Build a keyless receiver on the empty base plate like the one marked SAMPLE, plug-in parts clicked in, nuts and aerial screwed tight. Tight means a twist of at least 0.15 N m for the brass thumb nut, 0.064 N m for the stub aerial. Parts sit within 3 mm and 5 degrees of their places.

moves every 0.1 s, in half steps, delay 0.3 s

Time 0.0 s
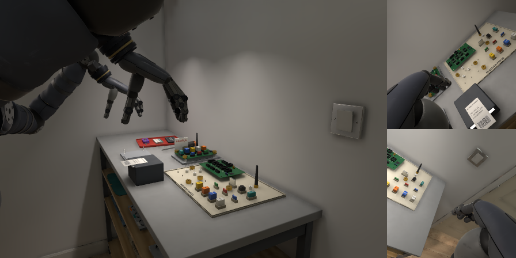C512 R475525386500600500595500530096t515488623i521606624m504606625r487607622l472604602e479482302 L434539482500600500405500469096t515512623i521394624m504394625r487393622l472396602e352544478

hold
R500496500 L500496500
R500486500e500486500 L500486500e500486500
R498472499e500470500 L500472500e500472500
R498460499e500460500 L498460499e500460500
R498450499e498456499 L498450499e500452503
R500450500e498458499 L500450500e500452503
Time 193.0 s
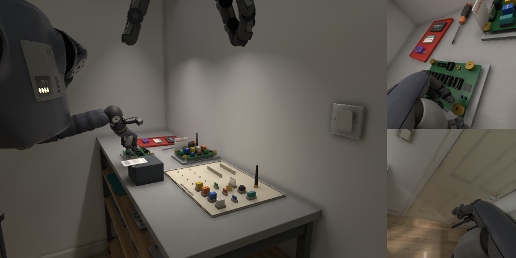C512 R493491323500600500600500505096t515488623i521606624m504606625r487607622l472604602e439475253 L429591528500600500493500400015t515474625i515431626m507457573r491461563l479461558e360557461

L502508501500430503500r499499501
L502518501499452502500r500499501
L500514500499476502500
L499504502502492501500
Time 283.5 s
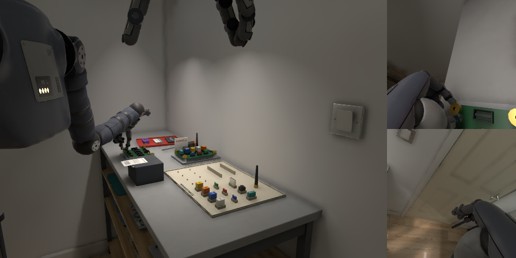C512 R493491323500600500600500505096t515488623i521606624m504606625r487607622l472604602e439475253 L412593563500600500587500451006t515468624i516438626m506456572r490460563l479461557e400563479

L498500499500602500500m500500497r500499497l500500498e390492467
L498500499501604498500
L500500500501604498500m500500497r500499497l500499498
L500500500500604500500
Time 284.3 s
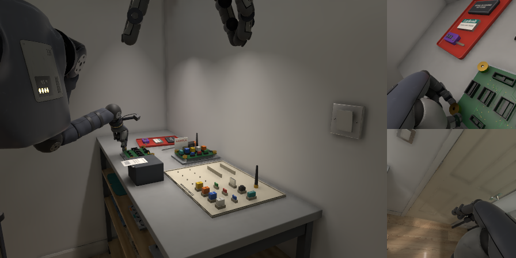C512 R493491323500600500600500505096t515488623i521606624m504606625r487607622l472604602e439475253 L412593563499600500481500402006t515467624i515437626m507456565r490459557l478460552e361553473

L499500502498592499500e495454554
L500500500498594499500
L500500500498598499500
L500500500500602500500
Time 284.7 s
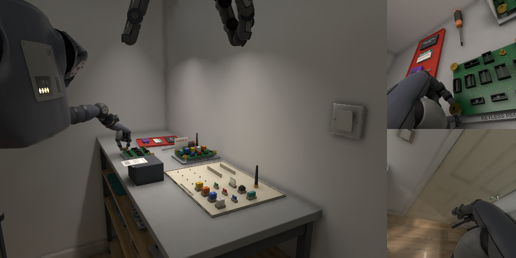C512 R493491323500600500600500505096t515488623i521606624m504606625r487607622l472604602e439475253 L411593563499600500420500440006t516467624i515437625m507455563r490458556l478458551e353539483

L502500501500604500500
L502500501500604500500
L500498500500578500500
L500498500500536500500
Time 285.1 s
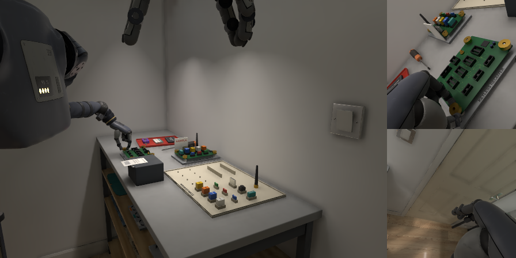C512 R493491323500600500600500505096t515488623i521606624m504606625r487607622l472604602e439475253 L412594563500600500400500501006t515467624i515437625m507455563r489458556l478458551e359534495

hold
hold
hold
Li502513496r500499500
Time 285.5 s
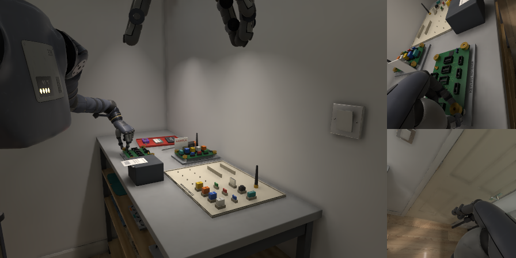C512 R493491323500600500600500505096t515488623i521606624m504606625r487607622l472604602e439475253 L412593564500600500415500553007t516468624i515438625m507455563r489458556l478458551e371528507

Lt500495499i501506499
L498496499499496502500t500501500i500499500r500501500
L498490499499484502500t500502500i500499500r500501500
L501484498500466500500t500503500i500498500
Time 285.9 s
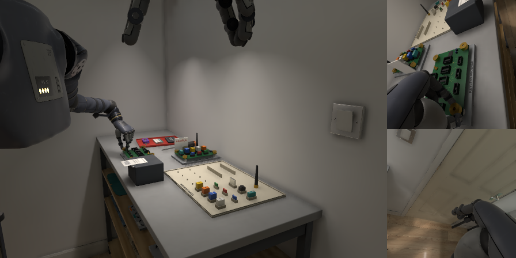C512 R493491323500600500600500505096t515488623i521606624m504606625r487607622l472604602e439475253 L412593564500600500415500553007t516468624i515438625m507455563r490457556l478458551e371528507

L500488497500438500500t500503500i500497500
L498496499500414500500t500504500i500496500m500500502r500500502l500501501
L498500499501404498500m500502504r500500504l500501504
L500498500503402500500m500500506r500503504l500501503
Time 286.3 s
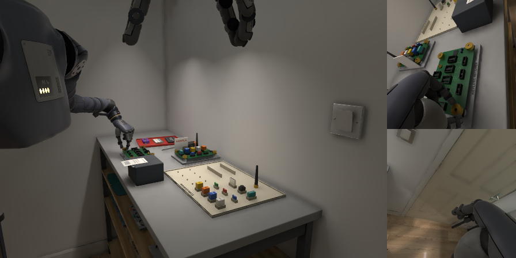C512 R493491323500600500600500505096t515488623i521606624m504606625r487607622l472604602e439475253 L412592563499600500409500542010t516470624i515436626m507455563r490458556l478458551e368529504

L503498500500402500500m500500506r500501506l501501505e462530431
L501500498500404500500m500500503r500500504e485542436
L501502498501406498500m500500502r500499503l500500503
L502500501501406498500m500500502r500500502l500500502e522554451
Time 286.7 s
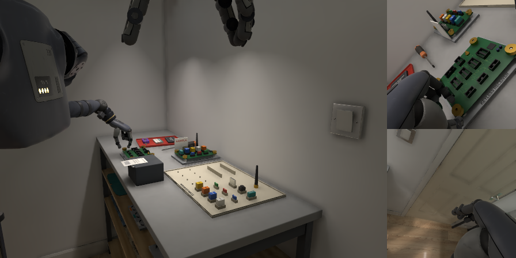C512 R493491323500600500600500505096t515488623i521606624m504606625r487607622l472604602e439475253 L411591563499600500404499474015t516474624i515432626m507456567r490459559l478459554e355536489

L502500501500404500500r500500502
L499500502499402502500m499500502
L499502502499400502500m499500502r500500501l501500501
L500502500499400502500m500500502
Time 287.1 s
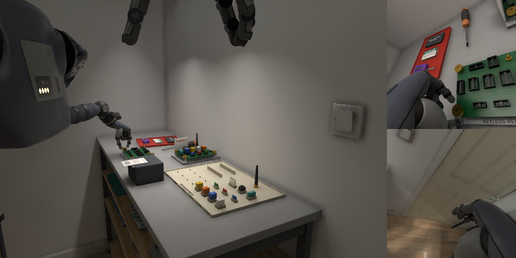C512 R493491323500600500600500505096t515488623i521606624m504606625r487607622l472604602e439475253 L412591563500600500452500412015t516474624i515432626m507456571r490459564l478460558e358550475

L500502500499400502500l501501501
L500502500499400502500m500500501
L500502500498400503500
L500502500498402503500
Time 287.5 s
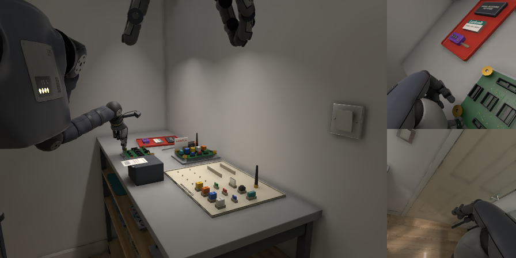C512 R493491323500600500600500505096t515488623i521606624m504606625r487607622l472604602e439475253 L412591563501600500525500403015t516474624i515431626m506456573r490459566l479460559e377561473

L501508498498422503500
L501518498498448503500
L500516500499472502500
hold
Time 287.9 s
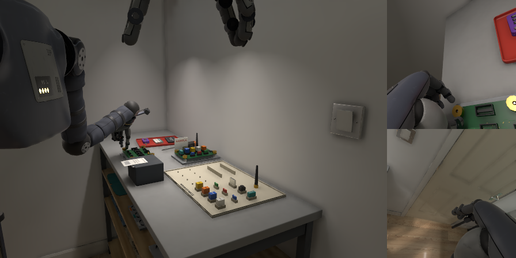C512 R493491323500600500600500505096t515488623i521606624m504606625r487607622l472604602e439475253 L412591563501600501579500439015t516474624i515431626m506456574r490460566l479461560e394563478

hold
Lt500498500i500503500
Lt500490500i501512500
Lt500497500i500504499
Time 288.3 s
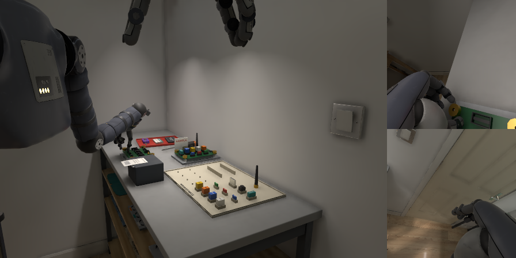C512 R493491323500600500600500505096t515488623i521606624m504606625r487607622l472604602e439475253 L412593563500600500592501461015t516474624i515431626m506456574r490460566l479461560e402562481

Li500503499
Lt500497499i500506498
Lt500491498i501511498m500500498r500500498l500499498
L500500500500504500500t501486496i502515496m500500497r500500497l501500497
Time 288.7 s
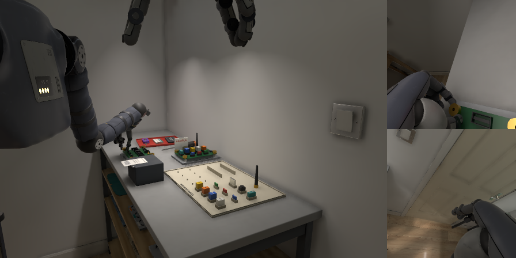C512 R493491323500600500600500505096t515488623i521606624m504606625r487607622l472604602e439475253 L412593563500600500592501461009t515470625i516437626m506456574r490460566l479461560e402562481

L500500500498536499500m500500497l501500497e458504486
L500500500498576499500m500500497r500500497l501500497
L498500499500598500500m500500497r500500497
L498500499501604498500m500500497l500500498e388490466
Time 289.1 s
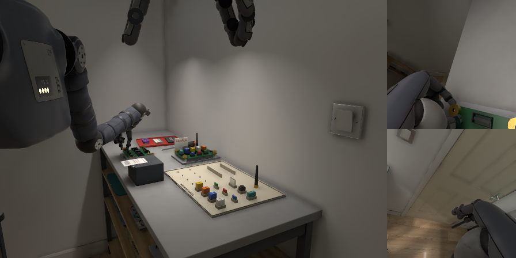C512 R493491323500600500600500505096t515488623i521606624m504606625r487607622l472604602e439475253 L412594564500600500590500456007t515469624i515439626m506456572r490460564l479461557e402562481

L500500500501604498500m500500497r500500497l500500498
L500500500500604500500
L500500500498606499500t499488496m500500497r500499497l500499498
L500500500500604497500
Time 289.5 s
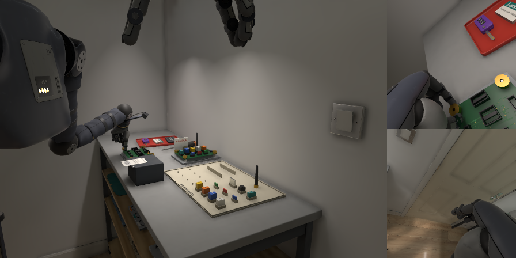C512 R493491323500600500600500505096t515488623i521606624m504606625r487607622l472604602e439475253 L412594563499600500537500407007t517469624i515439626m506456568r490460561l479461555e381562474

L498500499500598497500m500500497l500499498
L498500499498594499500
L500500500498592499500m500499498r500499499l500499499
L499498502500590497500e497456550
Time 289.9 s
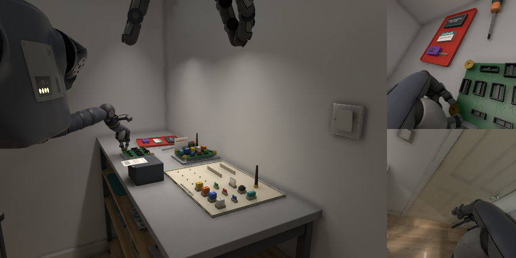C512 R493491323500600500600500505096t515488623i521606624m504606625r487607622l472604602e439475253 L412594563499600500460500408007t516469624i515439626m506456565r490459558l479460552e360551474

L497498500498592499500
L500500500498598499500r499499499
L500500500498604499500
L500500500500606500500
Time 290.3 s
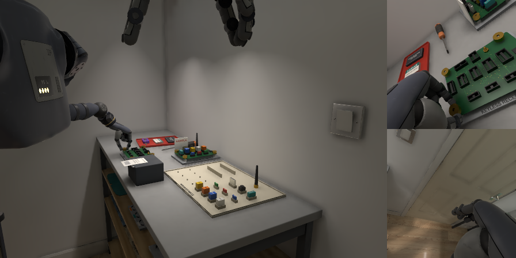C512 R493491323500600500600500505096t515488623i521606624m504606625r487607622l472604602e439475253 L412594563499600500407499464007t516469624i515438626m506455563r490458557l478459551e353536487

L500498500500592500500t500492498i502509497
L499496502500552500500t500498500i500502500
L500494500500510500500t500501500i500499500
L500488500500482500500t499502500i499498500
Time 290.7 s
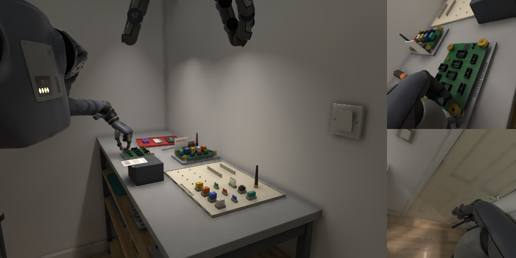C512 R493491323500600500600500505096t515488623i521606624m504606625r487607622l472604602e439475253 L412594563500600500407500537007t516469624i515439626m506455563r490458556l478459551e366530503

L498484499500460500500t500503500i500497500
L498490499500428500500t500504500i500494500m500500501r500501501l500500501
L497498500499402502500t500502500m500502504r500501504l500501504
L500498500500392500500t499501500m500503506l500501503e445534421
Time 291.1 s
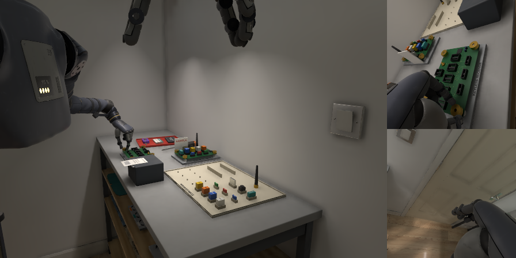C512 R493491323500600500600500505096t515488623i521606624m504606625r487607622l472604602e439475253 L412591563500600500404500529011t516472624i515436626m506455563r490458556l478459551e364530502

L501498498503392500500t499501500m500500506r500501507l501502505e478562413
L503500500503396500500i500500499m500499504l501500503e503572420
L502500501500398500500m500499504r500501505l500500503e520564437
L502500501500398500500i500501500m500500502r500500502l500500502
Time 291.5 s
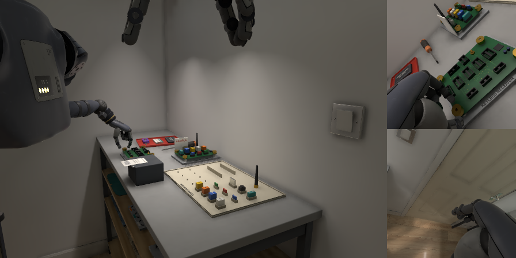C512 R493491323500600500600500505096t515488623i521606624m504606625r487607622l472604602e439475253 L411591563499600499407499463015t515474624i515431626m506457568r490459560l478460554e355535489

L502502501502396501500m500500502r500500502
L502502501502394501500m500500502
L500500500499392502500l501500501
L500502500499390502500m500500502
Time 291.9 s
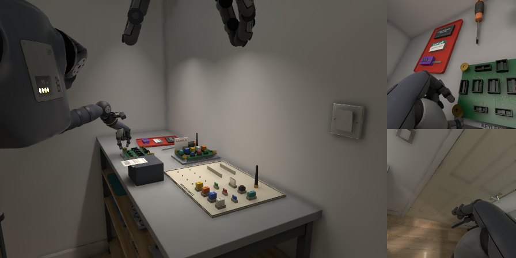C512 R493491323500600500600500505096t515488623i521606624m504606625r487607622l472604602e439475253 L412591563500600500469500405016t515475624i515431626m506456572r490460566l478460558e362553473

L502502501500390503500
L503500500499390502500l500501501
L503500500499394502500
L501510498498418503500
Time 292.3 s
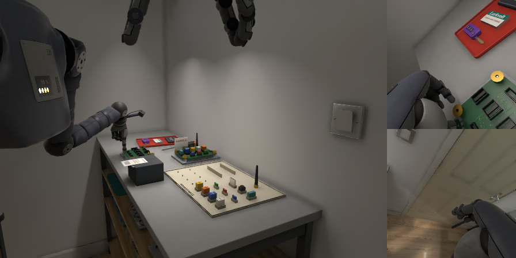C512 R493491323500600500600500505096t515488623i521606624m504606625r487607622l472604602e439475253 L411591563501600500540500408016t515475624i515432626m507456574r490460566l479460559e378562472

L501518498498448503500e548490526
L500512500499474502500
L498504499
hold
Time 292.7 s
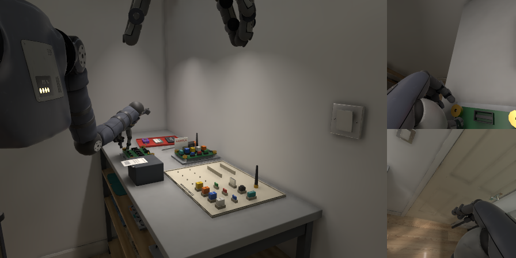C512 R493491323500600500600500505096t515488623i521606624m504606625r487607622l472604602e439475253 L412592563500600501589500454016t515475624i515432626m507456574r490460567l478461560e401564478

Lt500497500i500504500
Lt500489500i501511500
L502500501t500496500i500505499m500500499r500500499l501500499
Li500503499m499500500l501500500
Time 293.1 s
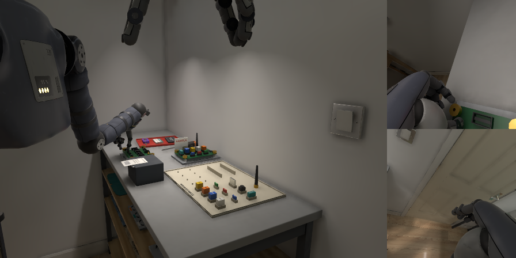C512 R493491323500600500600500505096t515488623i521606624m504606625r487607622l472604602e439475253 L411594563500600500592500461015t515474624i515432626m507456574r490460567l478461560e404563480

Lt501497499i501506498
Lt501491498i501511498m500500498r500500498l500499498
Lt502487496i502515496m500500497r500500497l501500497
Lm500500497l501500497
Lt501487496m500500497r500500497l501500497
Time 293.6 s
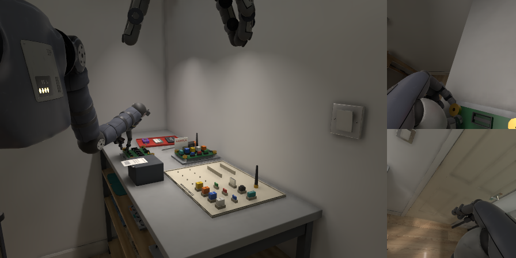C512 R493491323500600500600500505096t515488623i521606624m504606625r487607622l472604602e439475253 L412594563500600500592500461008t515470624i516438625m506456574r490460566l479461560e404563480

Lm500500497r500500497
Lm500500497l500500498
L500500500500502500500m500500497r500500497l500500498
L500500500498514499500
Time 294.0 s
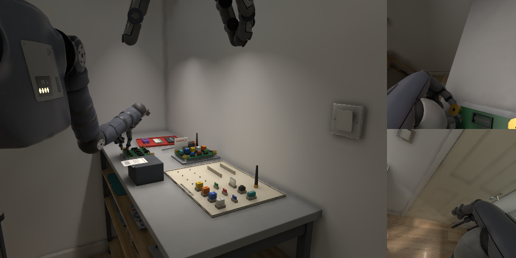C512 R493491323500600500600500505096t515488623i521606624m504606625r487607622l472604602e439475253 L412594563500600500592500461007t515469624i516439626m506456570r490460562l479461556e404563480

L500500500498526499500m500500497r500499497l500499498
L500500500500532500500
L501500498500534500500m500500497r500499498
L500500500500536500500m500500497r500499499l500499499
